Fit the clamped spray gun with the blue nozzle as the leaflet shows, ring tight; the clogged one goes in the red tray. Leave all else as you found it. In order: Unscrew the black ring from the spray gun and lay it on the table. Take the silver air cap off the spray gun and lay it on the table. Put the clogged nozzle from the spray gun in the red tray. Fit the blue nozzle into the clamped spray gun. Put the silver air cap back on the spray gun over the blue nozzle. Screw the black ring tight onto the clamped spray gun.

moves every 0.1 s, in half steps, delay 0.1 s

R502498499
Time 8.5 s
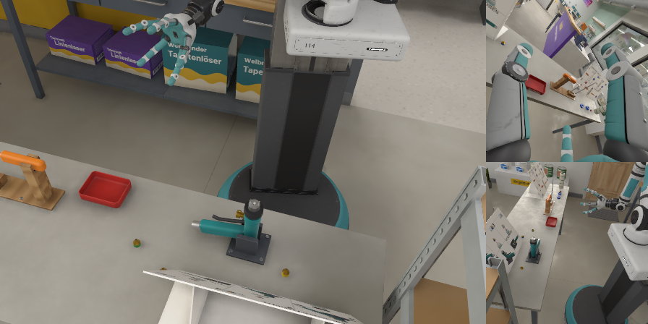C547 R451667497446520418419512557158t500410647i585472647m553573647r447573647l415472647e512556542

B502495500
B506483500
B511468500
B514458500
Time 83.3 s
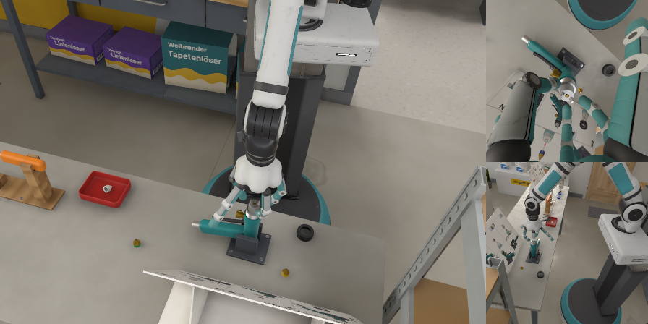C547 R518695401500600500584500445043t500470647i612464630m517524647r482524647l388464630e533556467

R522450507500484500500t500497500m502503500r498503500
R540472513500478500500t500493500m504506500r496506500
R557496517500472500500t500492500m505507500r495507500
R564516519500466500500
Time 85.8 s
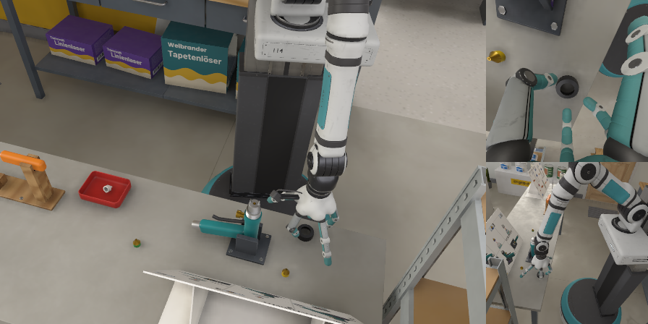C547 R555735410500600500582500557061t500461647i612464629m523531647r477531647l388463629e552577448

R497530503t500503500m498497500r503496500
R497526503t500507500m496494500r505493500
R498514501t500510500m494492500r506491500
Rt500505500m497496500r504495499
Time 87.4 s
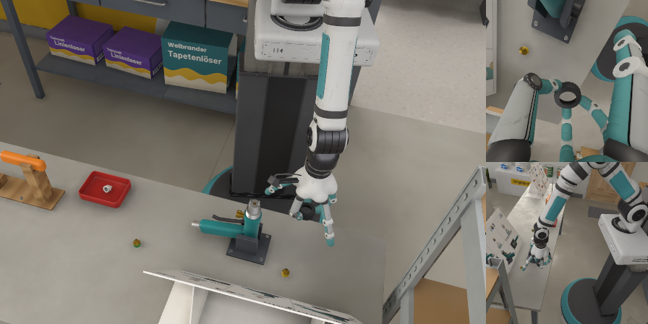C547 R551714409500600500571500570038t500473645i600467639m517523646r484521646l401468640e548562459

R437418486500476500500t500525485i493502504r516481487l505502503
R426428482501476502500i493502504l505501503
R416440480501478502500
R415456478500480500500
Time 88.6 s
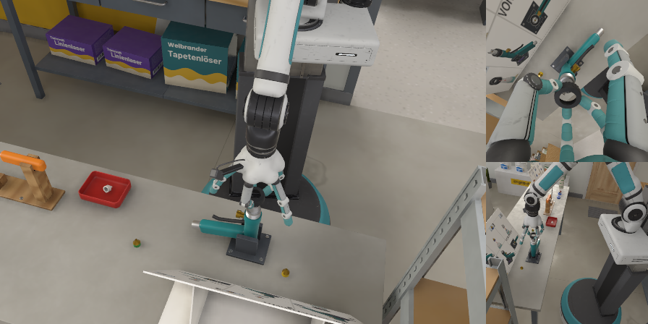C547 R517692400500600500545500589038t500473645i590471645m517523646r484521646l408470644e533555469

R501516502
R501536502
R500542500
R500536500
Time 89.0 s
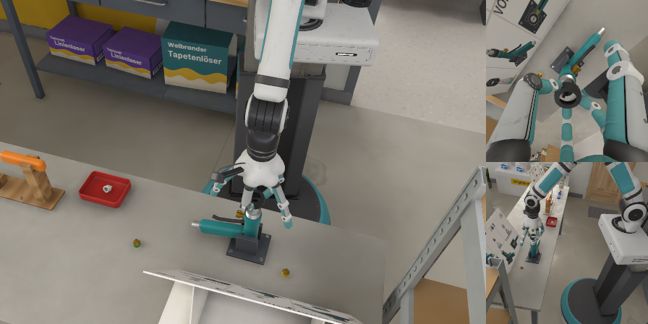C547 R518697400500600500545500589038t500473645i590471645m517523646r484521646l408470644e532558465

R500524503
R500514503
R500506503
hold
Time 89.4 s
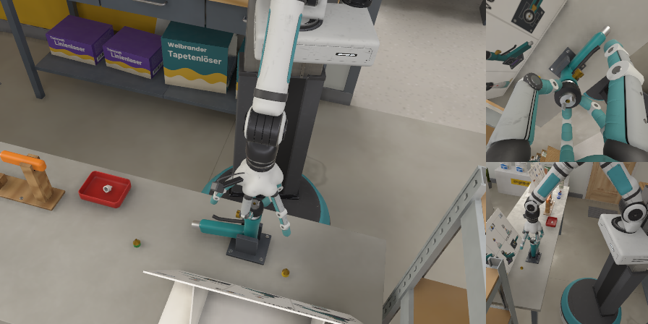C547 R518702400500600500545500589038t500473645i590471645m517523646r484521646l408470644e532560463

hold
R498500501500522500500
R498500501500550500500t500525485m483480486r517481486
R498500501500576500500
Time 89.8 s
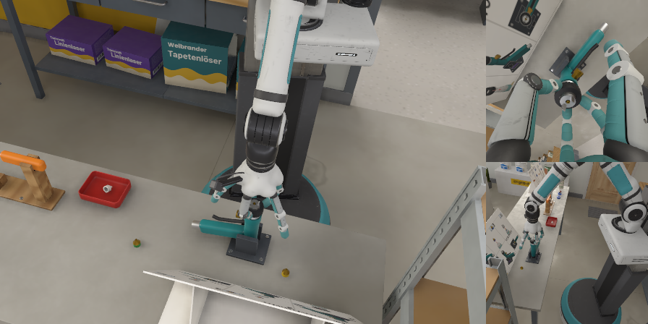C547 R518702400500600500560500580038t500473645i590471645m517523646r485522646l408470644e532560463

R500500503500594500500
R500500503499604498500
R500500503499606498500
R500500503500604500500
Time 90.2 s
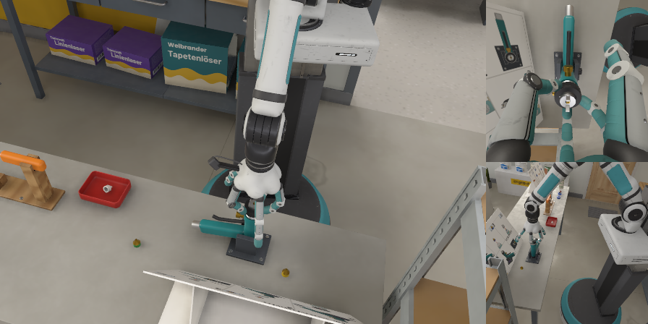C547 R518702400500600500596500528038t500473645i590471645m517523646r485522646l408470644e532560463

R500500503500604500500
R501500504500604500500
R503500503500604500500
R501500502500606500500
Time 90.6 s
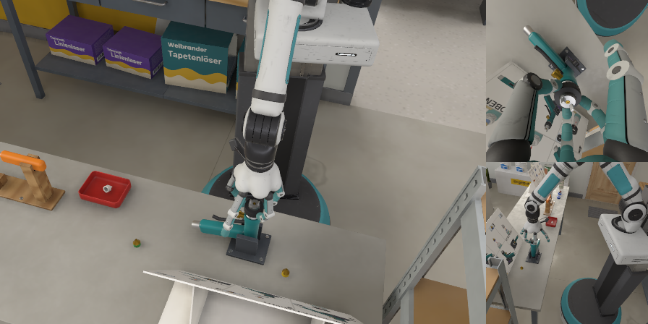C547 R517702400500600500582500443038t500473645i590471645m517523645r484521646l408470644e532560463

R501500502500606500500t500526485m482480486r518481486
R501500502500604500500
R503500500500604500500
R503500500500604500500
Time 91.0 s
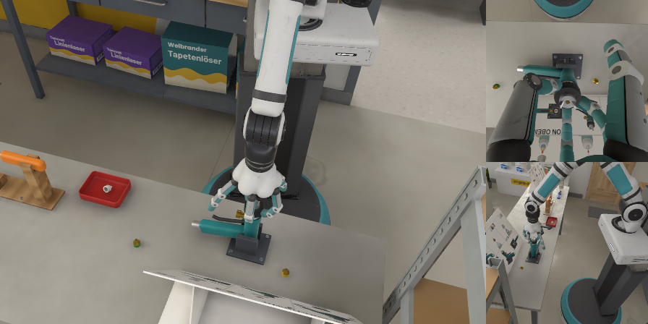C547 R517702400500600500527500404038t500473645i590471645m516523645r484521646l408470644e532560463

R503500500499604498500
R503500500499606498500
R503500500500606500500
R502500499500604500500
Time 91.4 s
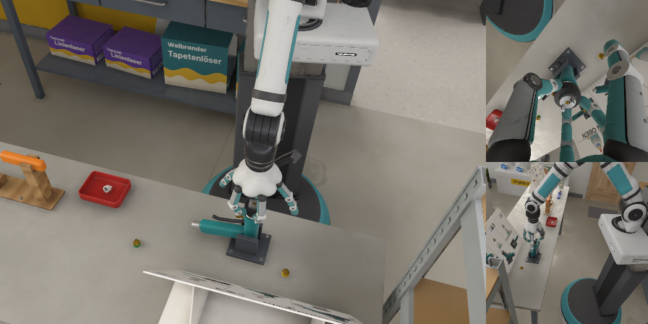C547 R517702401500600500450500413038t500473645i590471645m516523645r484521646l408470644e532560463

R502500499498604501500
R502500499498604501500
R502498499499604498500
R502498499499604498500
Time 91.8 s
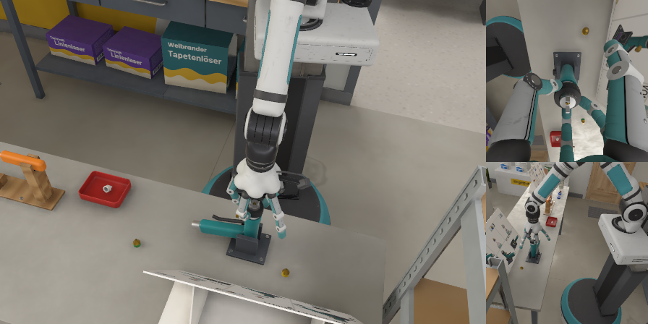C547 R518702401500600500401500484038t500473645i590471645m516523645r483521646l408470644e532560463

R502500499500606500500m484479486r520481485
R499500498500606500500
R499498498497604500500
R499498498497604500500
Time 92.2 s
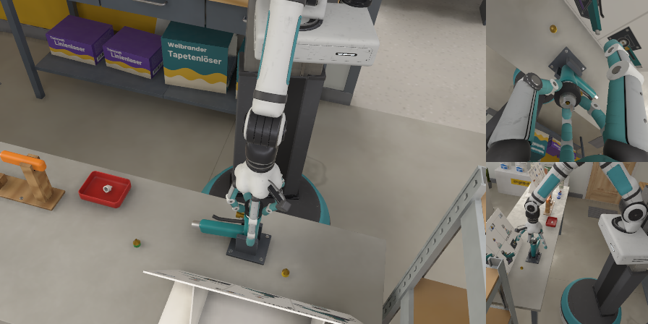C547 R518702401500600500419500559038t500473645i590471645m516523645r484522646l408470644e532560463

R499498498500604500500
R499498498500604500500t500523488m485481488r516482488
R499498498498590501500t500511495m493491495r508492495
R498498501498570501500t500499500m499500500r500499500
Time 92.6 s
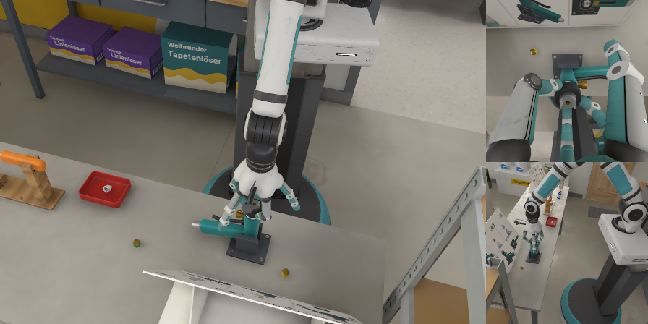C547 R518702400500600500481500598039t500473645i590471645m517523646r484522646l408470644e532560463

R498498501499542498500m500501500r500501500
hold
R498500501500502500500t500500499r500500499
R498500501t500499500m500501500r499501500
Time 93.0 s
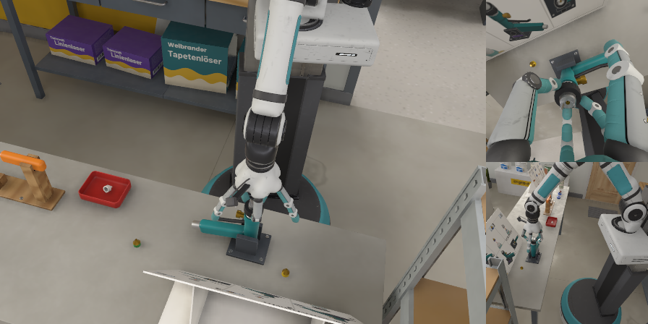C547 R518702400500600500499500600043t500471645i590471645m518525646r483524646l408470644e532560463

Rt500496500m502503500r498503500
Rt500496500r498503500
Rt500498500i502500499l499500499
R500498503500492500500t500498501i512496493r498502500l489497493
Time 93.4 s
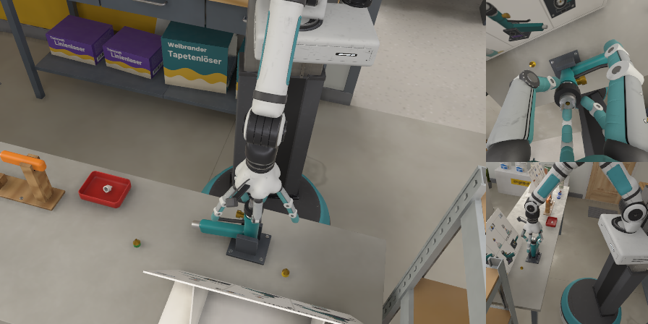C547 R518702400500600500499500600050t500467645i590471645m520527646r481526646l408470644e532560463

R500498503500470500500i516495490m501501500r498502500l484495490
R498498501500444500500t500498501i515495489l485495489
R498498501500420500500i512496491l489497492
R500498503500402500500i508497493l493498494
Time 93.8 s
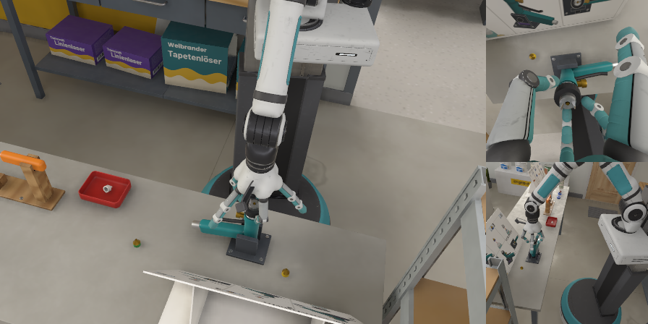C547 R518702400500600500461500592054t500466646i607465634m520528646r479528646l392465633e532560463

R500498503500396500500t500499500i505498496
R498498501499396498500
R498498501499396498500i502500499
R500498503500396500500
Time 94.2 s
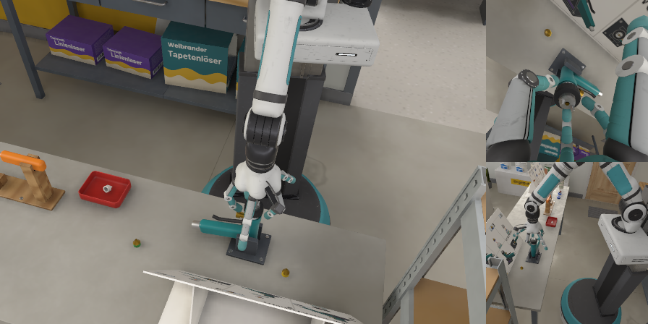C547 R518702400500600500407500537054t500465646i613463629m520528646r479528646l388464630e532560463

R500498503500396500500
R498498501500396500500i501500499
R498498501500396500500
R500498503500394500500i502499498
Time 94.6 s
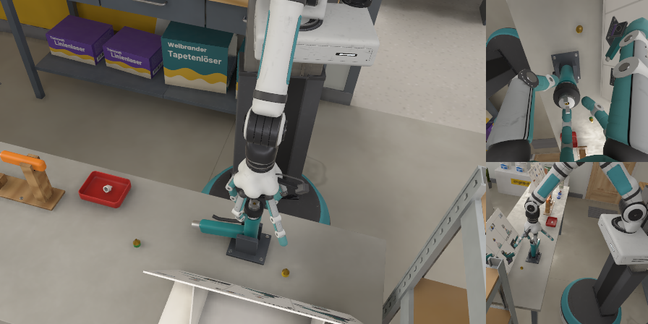C547 R518702400500600500408500460054t500465646i611464631m520528646r479528646l388464630e532560463

R500498503500394500500
R498498501500396500500
R498498501500396500500
R498500501500396500500
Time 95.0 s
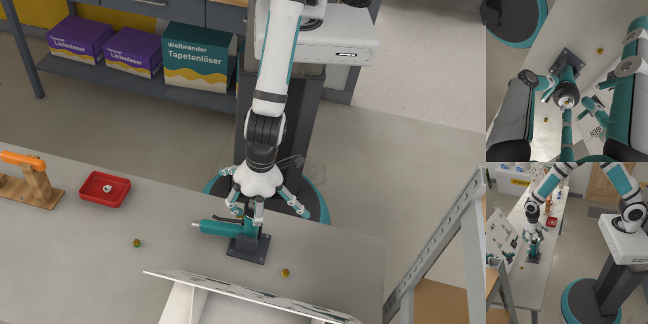C547 R518702400500600500464500407054t500465646i613463629m520528646r479528646l388464630e532560463

R500498503500396500500
R498498504500396500500
R498498504500396500500
R498498501500396500500
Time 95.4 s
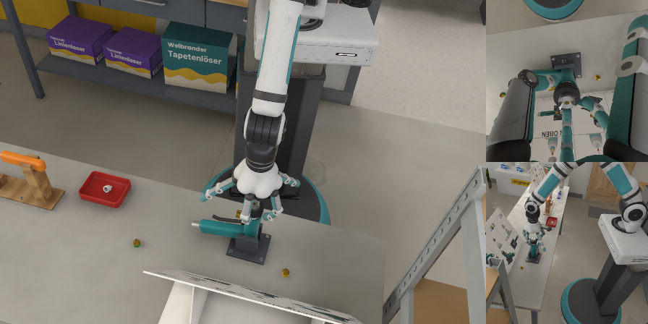C547 R517702401500600500541500409054t500465646i613463629m520528646r479528646l388464630e532560463

R498498501500396500500
R498498501500396500500
R500498503500394500500
R500498503500394500500
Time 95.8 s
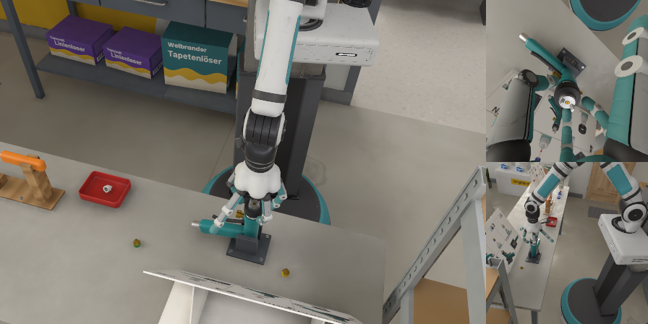C547 R517702400500600500590500456054t500465646i613463629m520528646r479528646l388464630e532560463

R500498503500396500500
R498498501500396500500
R498498501500396500500
R500498503500396500500
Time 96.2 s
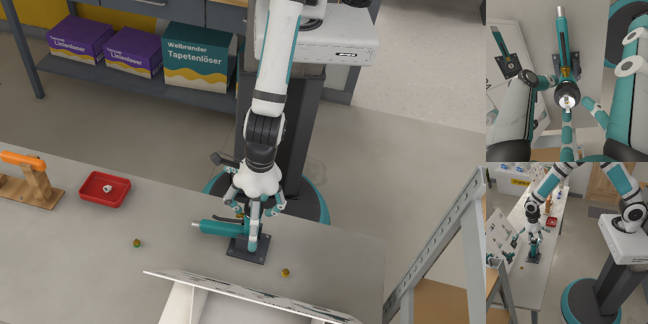C547 R517702400500600500590500543054t500465646i613463629m520528646r479528646l388464630e532560463

R500498503499400498500t500501500m500499500r501500500
R500498503499416498500t500505500m498497500r503497500
R498498501500438500500r505494500
R498498501498466501500t500505500m497497500r502497500
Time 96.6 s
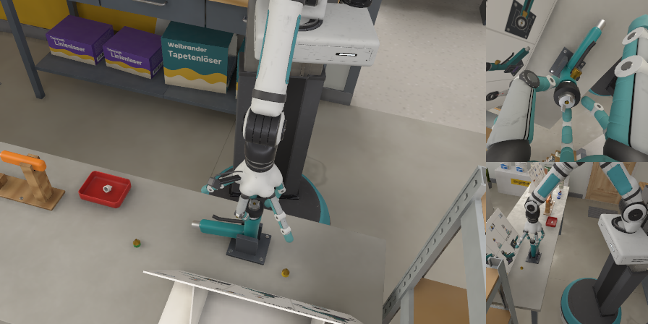C547 R517702400500600500548500588048t500468646i613463629m519526646r481526646l388464630e532560463

Rt500505500m497497500r502497500
R500498503500500500500t500504500m498497500r499500500
Rt500499500m498497500
Rt500506497i499500501m497496498r503496498
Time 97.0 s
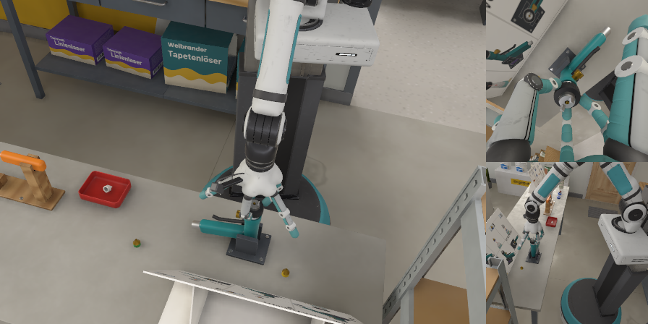C547 R517702400500600500544500590044t500471647i613463629m517524647r482525646l388464630e532560463

R500500503500504500500t500518491i497501503m491488493r510487493l505501504
R498500501500524500500t500527484i494502506m487481488r515480488l506502505
R500498503500548500500t500528483i492503507m486480487r515480487l506502505
R498498504500574500500i493503506m485480487l506502505
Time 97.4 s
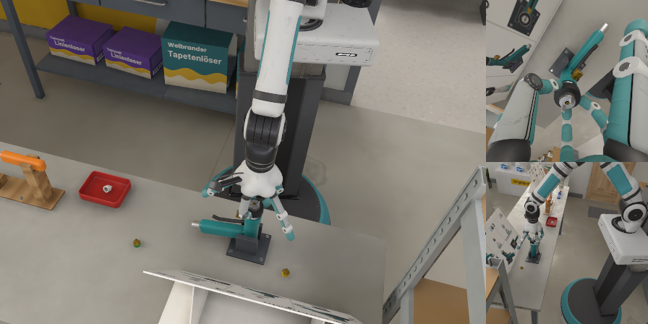C547 R517702400500600500559500581039t500474645i608465634m517522646r483522645l393465634e532560463

R498498504500594500500i494502505l506502505
R498498504500604500500t500527484i494502505l506502504
R500498503500606500500r515480487l506502504
R500498503500604500500l507502504
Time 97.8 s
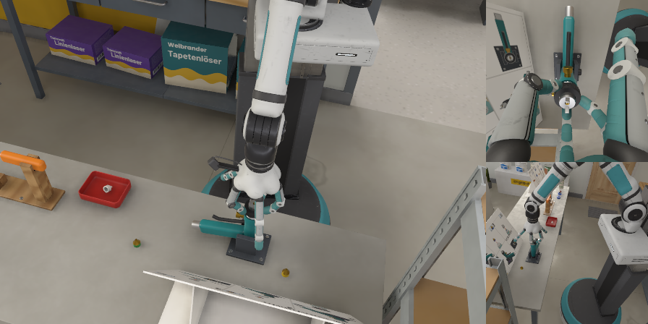C547 R517702400500600500598500519039t500474645i601467639m516523646r483522645l400468639e532560463

R500498503500604500500l507502504
R500498503500606500500l507502504
R500498503500606500500l506502503
R500498503500604500500
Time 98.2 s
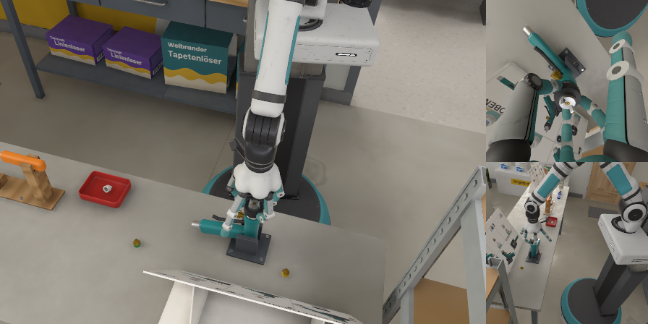C547 R517702401500600500582500443039t500474645i600468640m517523646r483522645l408470644e531560463

R500498503500604500500
R500498500500604500500
R500498500500606500500
R500498500500606500500
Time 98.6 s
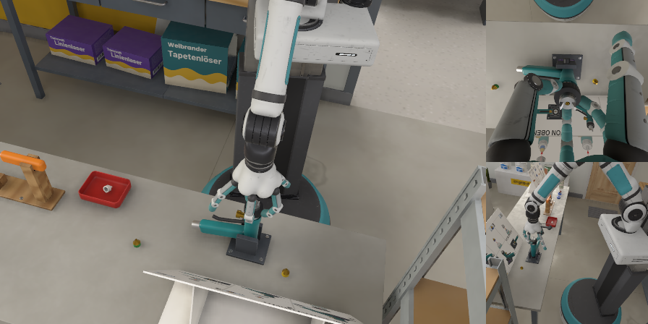C547 R517702401500600500517500401039t500474645i600468640m517522646r484522645l410471645e531560463

R500498500500604500500
R498498501500604500500
R498498501500606500500
R498498501500606500500
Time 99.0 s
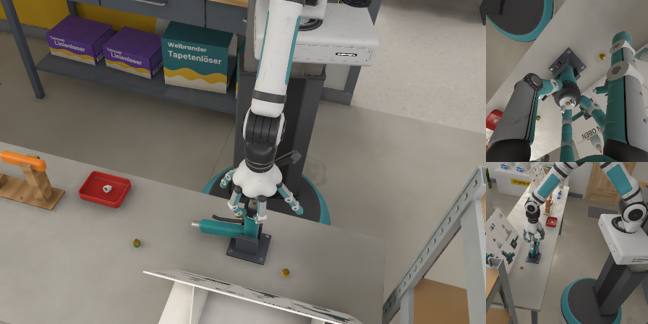C547 R517702401500600500442500419039t500474645i600468640m517522646r484522645l410471645e531560463

R498498501500604500500
R498498501500604500500
R498498501500606500500
R497498500500606500500
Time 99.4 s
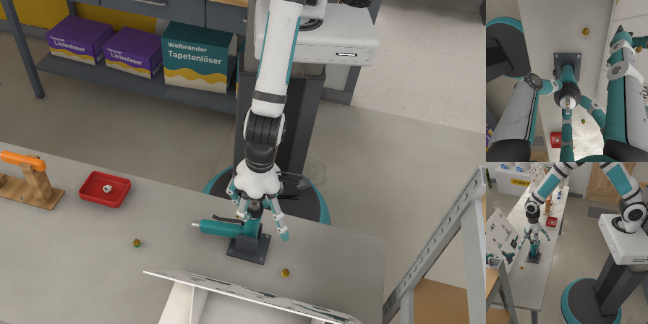C547 R518703401500600500401500484039t500474645i600468640m517522646r484522645l410471645e532560463

R497498500500604500500
R498498501498604501500
R497498503498604501500
R497498503500606500500
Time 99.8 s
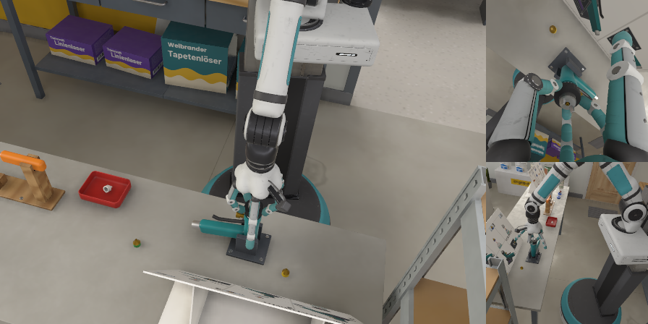C547 R518703400500600500419500559039t500474645i600468640m516522646r483522645l410471645e532560463

R497498503500606500500m484480487r515481488l501500501
R497498503500604500500t500524486m486482488r514483489
R497498503500590500500t500511495m493491496r507492496l501500500
R497498503500570500500t500499500m501500500r501500500l500500499
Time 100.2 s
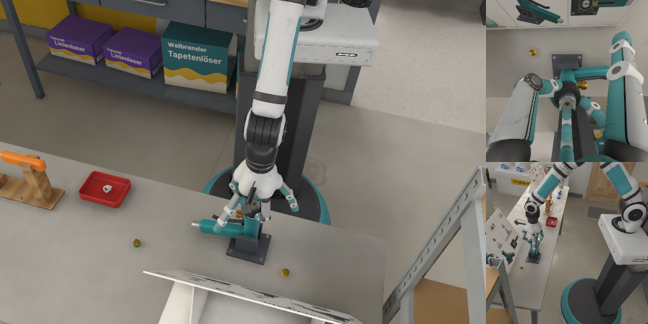C547 R518703400500600500474500597039t500474645i600468640m516523646r483522645l410471645e532560463

R497498503500542500500r500501500l499500499
Rm501501500
Rt500500499r500500499
Rt500499500m501502500r499501500
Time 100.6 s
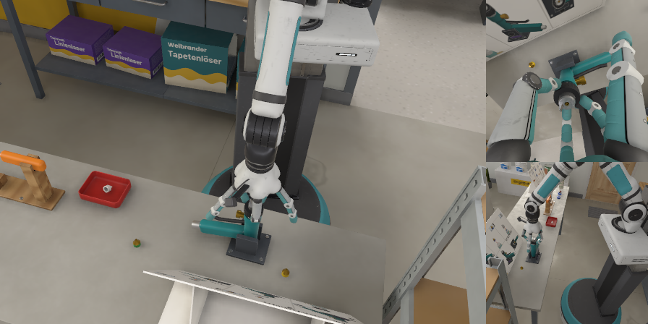C547 R517703400500600500500500600044t500471646i600468640m518524646r482524646l410471644e532560463

Rt500497500m502503500r498503500
Rt500497500
Rt500497500i502499499l497499499
R500498503500492500500t500498500i507498494m501502500l489497494
R500498503500470500500t500498500i506498495r499501500l487496492
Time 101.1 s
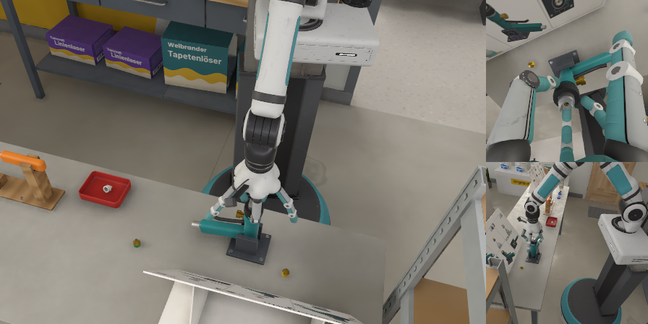C547 R517703400500600500498500600051t500467646i601467639m520527646r480527646l406469643e531560463

R500498503499444498500t500498501l487496492
R500498503499420498500i511496491r500501501l489496492
R498498501500402500500l491497493
R500500500500396500500i508497493
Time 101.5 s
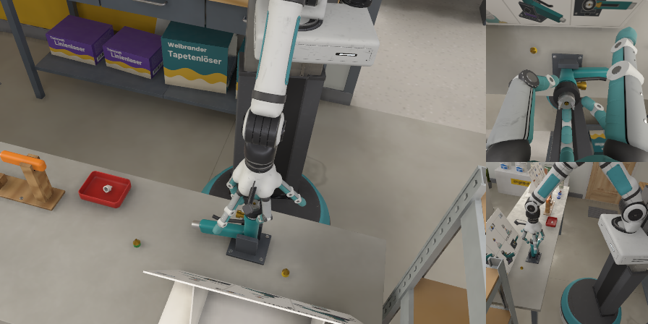C547 R517703401500600500453500588054t500465647i606466635m520528646r479528646l392465633e531560463

R501500502500396500500
R500498503500396500500i504499497l497499497
R500498503500396500500
R498498501499396498500
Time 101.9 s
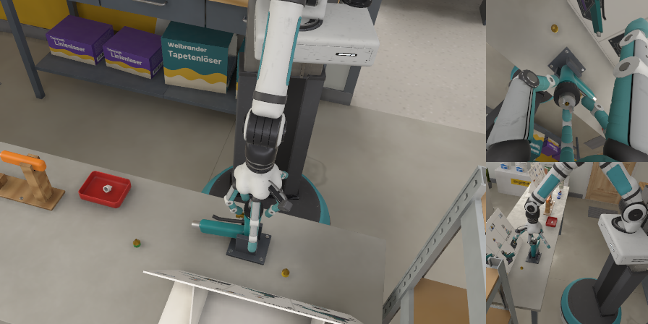C547 R517703401500600500402500519054t500465647i612464630m520528646r480528647l388464630e532560463

R498498501499394498500i501500499
R497498503500394500500
R500498503500396500500
R500498503500396500500
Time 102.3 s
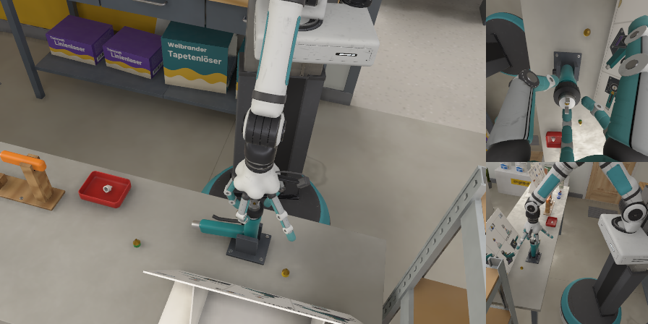C547 R517703401500600500418500443054t500465647i613464629m520528646r480528647l389464631e531560463

R500498503500396500500
R498498501500396500500
R498498501500396500500
R500500503500394500500
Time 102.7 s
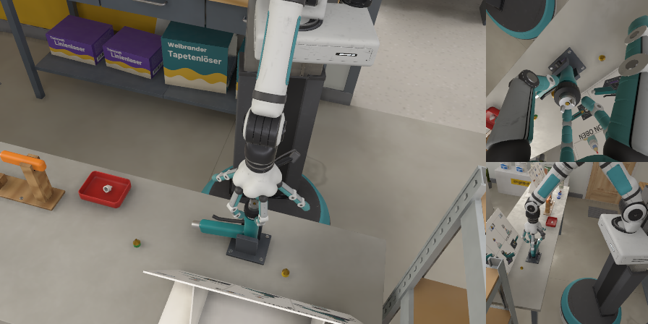C547 R517703401500600500483500402054t500465647i613464629m520528646r480528647l389464631e531560463

R500500503500394500500
R500498503500396500500
R498498501500396500500
R498498501500396500500
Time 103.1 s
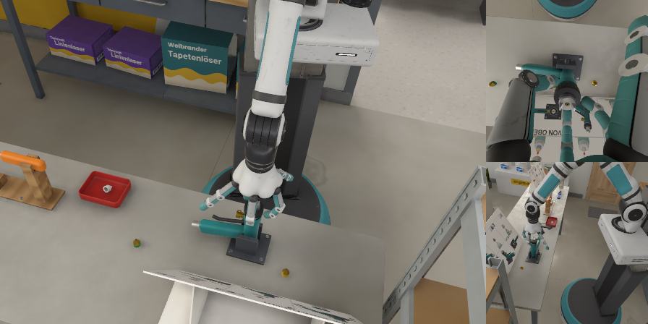C547 R517703401500600500558500419054t500465647i613464629m520528646r480528647l389464631e532560463

R500498503500396500500
R500498503500396500500
R500498503500396500500
R498498501500396500500
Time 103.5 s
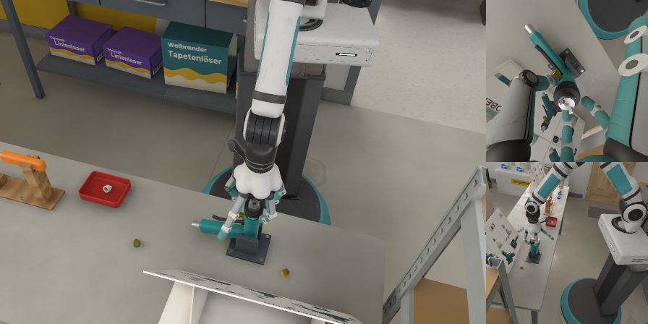C547 R517703401500600500599500484054t500465647i613464629m520528646r480528647l389464631e532560463

R498498501500394500500
R500498503499394498500
R500498503499396498500
R500498503500400500500t500502500r501498500
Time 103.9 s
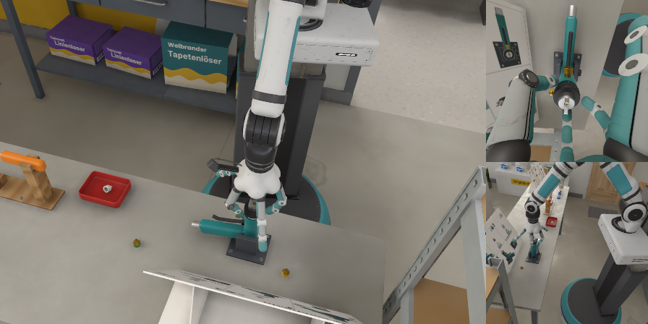C547 R517703401500600500586500552054t500465647i613464629m520528646r480528647l389464631e532560463

R498498501498416501500t500505500m498497501r503495500
R500500500500438500500t500505500r503495500
R500498503500468500500t500505500m497496500r504495500
R500498503500490500500t500505500m496495500
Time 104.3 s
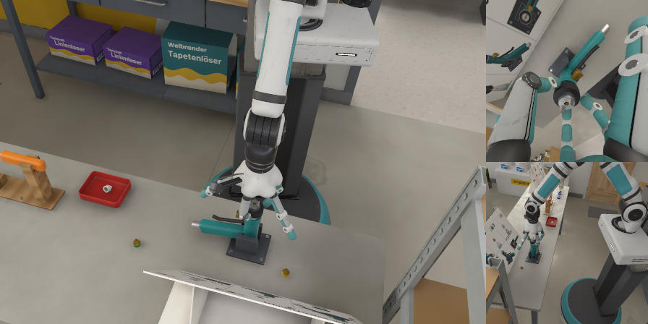C547 R517703400500600500545500589046t500470647i613464629m519526647r482524647l389464631e532560463

Rt500505498i499500501m497496498r504496498l499500499
Rt500516492i495501504m492489494r509488493l501500501
R498500501500504500500t500517491i494502505m492489493r510487492l505502504
R498498501500524500500t500515493i494502505m493491495r509489494l507502506
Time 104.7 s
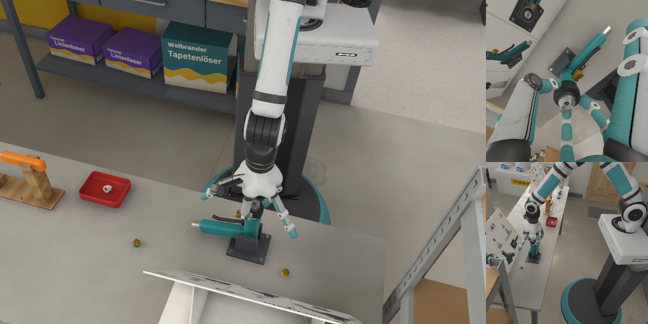C547 R518703401500600500544500590040t500472646i610464631m516522646r483522647l390464632e532560463

R500498503500548500500t500516492i494502505m492489494r510487493l506502505
R498498504500574500500t500519489i494502505m490487492r511484490l506502505
R498498504500594500500t500521489i494502504m489486492r512483490
R498498504500604500500i494502504
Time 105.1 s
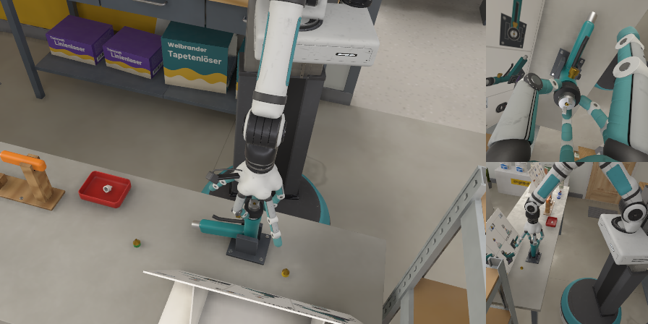C547 R518703400500600500583500556039t500473646i602467638m516522646r483522646l398467639e532560463

R498498504500606500500t500522488i494502504m488485491r513482489l502501501
R500498503500604500500i493502504
R500498503500604500500i493502504
R500498503500606500500i494502503l504501502
